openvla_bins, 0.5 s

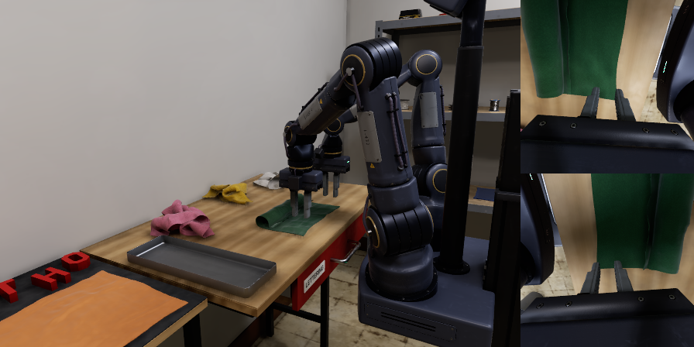R 228 61 1254, 3 97 23, -86 -10 50, 23. L 113 109 1077, 3 97 24, 86 10 -50, 25. Base. Camera 1219, -3 -97 -24

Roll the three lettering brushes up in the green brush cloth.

131 156 130 128 128 128 53 129 154 133 128 128 128 59 128 128 128
